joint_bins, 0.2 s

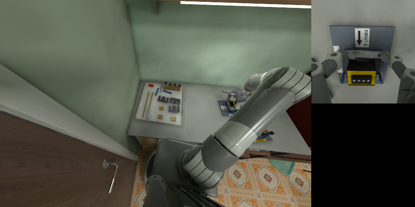R joints 35 52 6 78 -21 59 -54, 618 -341 73, 0 1 -100, 98 17 0, 67, tips 0 -44 177, 30 128 154, 0 46 179, -30 126 155. Torso joints 830. Base. Camera 7 173 835, 52 13 -85, 24 -97 0

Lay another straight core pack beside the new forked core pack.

128 129 128 127 128 129 128 87 128 128 128 128 128 128 128 128 128 128 128 128 128 128 128 128
